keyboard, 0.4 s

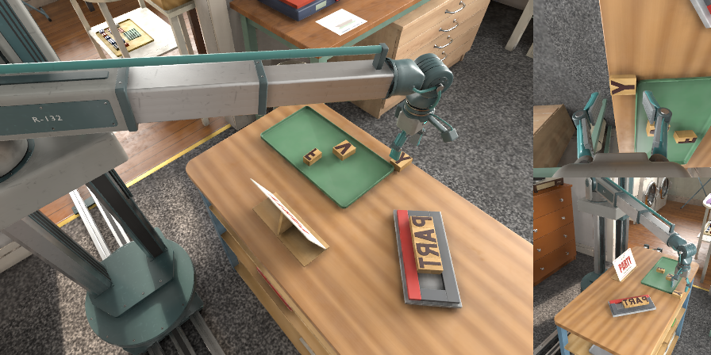R 303 697 614, 0 100 0, -80 0 -60, 66. Camera 761, -7 79 61, 100 9 0

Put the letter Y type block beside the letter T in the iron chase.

> f25 s2
